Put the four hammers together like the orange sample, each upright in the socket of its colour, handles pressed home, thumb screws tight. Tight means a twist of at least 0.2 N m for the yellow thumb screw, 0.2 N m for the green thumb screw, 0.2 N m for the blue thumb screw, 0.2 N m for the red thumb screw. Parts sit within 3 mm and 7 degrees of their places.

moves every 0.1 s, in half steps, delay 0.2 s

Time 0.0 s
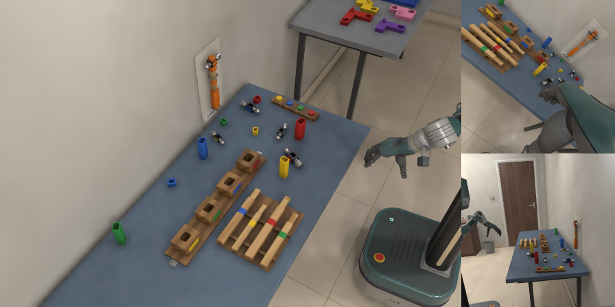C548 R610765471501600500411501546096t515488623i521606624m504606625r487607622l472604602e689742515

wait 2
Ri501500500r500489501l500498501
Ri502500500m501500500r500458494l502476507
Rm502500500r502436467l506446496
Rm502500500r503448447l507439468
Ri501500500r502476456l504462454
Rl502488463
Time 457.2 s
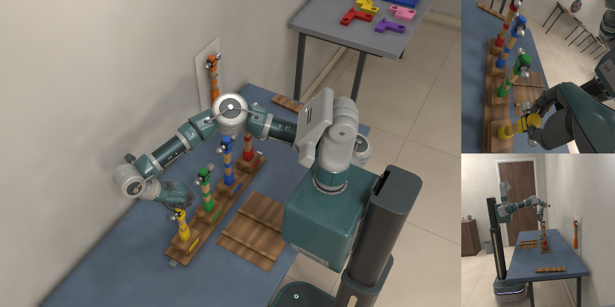C548 R447761439504600501598496517019t515529624i524563625m506564625r490543556l478542551e489699470

R502500501500610500500t502512497m500494498e531510572
R504498499501608502500t502513496
R504498499499608502500
R504498499499610502500
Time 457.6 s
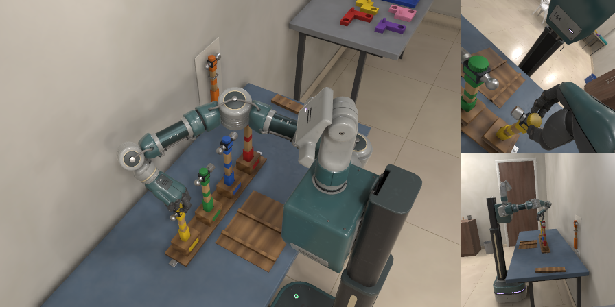C548 R447761439503600498581496441019t515529624i524563625m506564625r490543556l478542551e495703486

R502498499498610501500
R502498499498608501500t503514496i499493498m499493497e574464573
R501498498499608502500
R503498495501610502500
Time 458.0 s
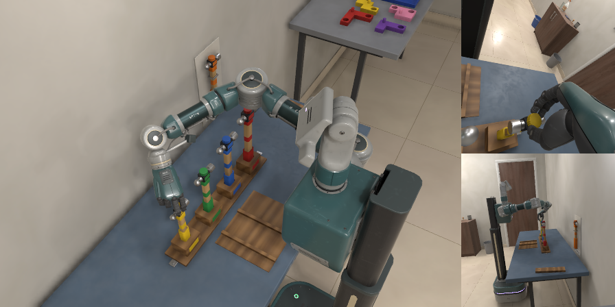C548 R447761440501600496505496400019t515529624i524563625m506564625r490543556l478542551e509699503

R503498495501606502500
R503498495499586502500
R503498495499562502500t501512497i499494498m500495498
R501498496501528502500t501504499i500498499m500498499
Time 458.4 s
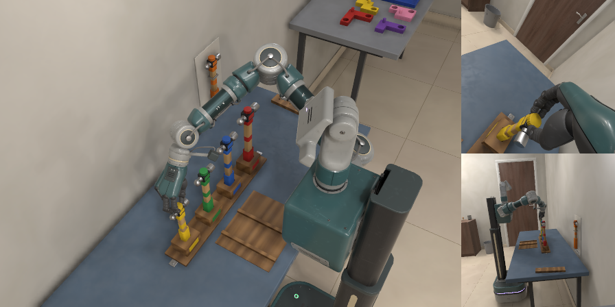C548 R447761440498600497445496417019t516529624i524563625m505564624r490543556l478542551e520680506

R501496498502496501500t500499500i500501500m500501500
R502498499500470500500t501499500i500502500
R500498500500450500500t500499500i500502500m500502500
R499500498502424499500t500498500i500502500m500503500
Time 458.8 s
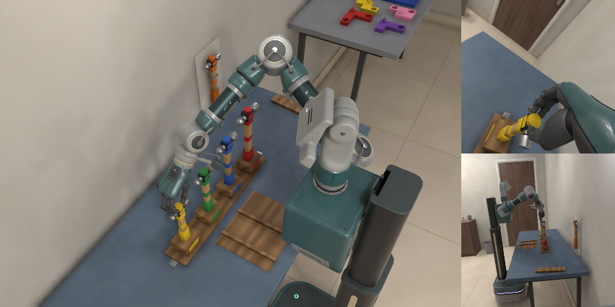C548 R447761439497600497442496419022t516527624i524564625m505565625r490543556l478542551e521679505

R499500498502404499500t499495500i500506500m500506500r500499501l500499501
R501502496501394498500t499494500i500506500r500497503l500500503
R501500496499392498500t499496500i500505500m501504500r500498506l500499503
R500500494502392499500r500499504l501497504
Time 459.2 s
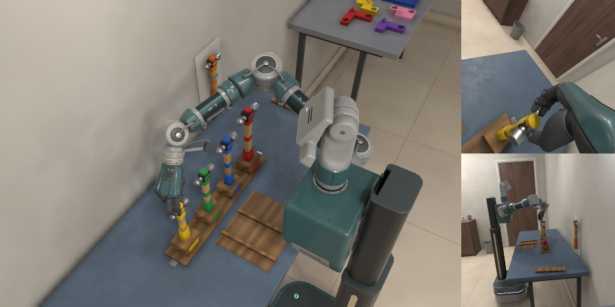C548 R447761440500600496502496400032t516523624i524569625m505570625r490541557l478541552e512698506

R501500496502392499500r500500503l501498505
R501500496502392499500i499501500r500501504l500500503
R501500496504392499500r500500504l500501503e439520407
R501500498504392499500r500501503l500500502
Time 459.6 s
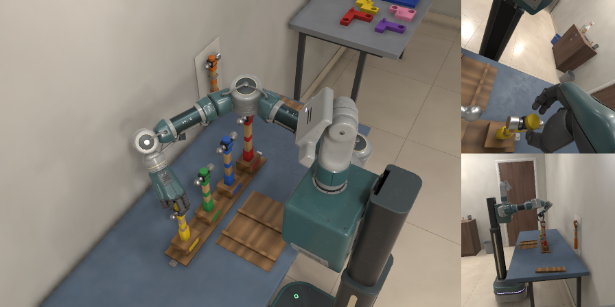C548 R447761439503600496578496438036t515521624i524572625m506572625r490540563l478539558e497704490

R501500496504392499500r500500502
R501500496504392501500e474460420
R501500498504392501500e484436428
R504498499504392501500
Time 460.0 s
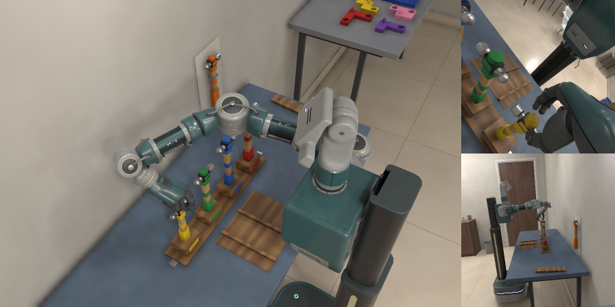C548 R447761439504600499600496501036t515521624i523572625m506572625r490541566l478539559e489703474

R502498499502392499500
R502500499502392499500e504486501
R502500499502394499500e506504523
R502500499502394499500e511512540
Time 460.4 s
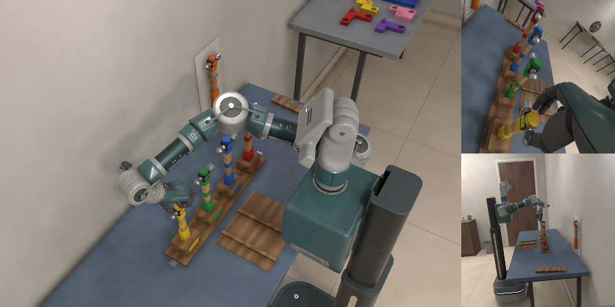C548 R447761439503600503570496572036t515521624i523572625m506572625r490540566l478539559e489694468

R502498499501394502500e517500547
R502498499501392502500e522504556
R502498499502394499500
R502500499502394499500
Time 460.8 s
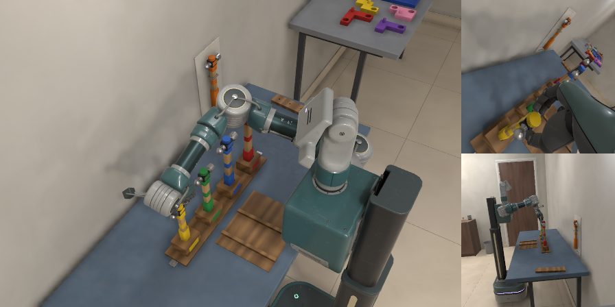C548 R447761439500600504499496600036t515521624i523572625m506572625r490540566l478539559e492695478

R502498499502394499500
R504498499500394500500e555492580
R502500499500394500500
R502500499500392500500
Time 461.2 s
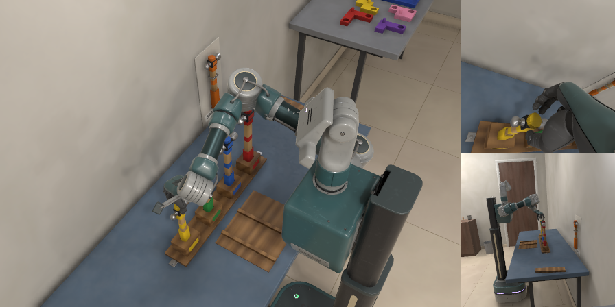C548 R447761439497600503423496563036t515521624i523572625m506572625r490540566l478539559e502692492

R502500499500392500500
R502500499500396500500
R500500500500400500500e560506550
R498500499500416500500
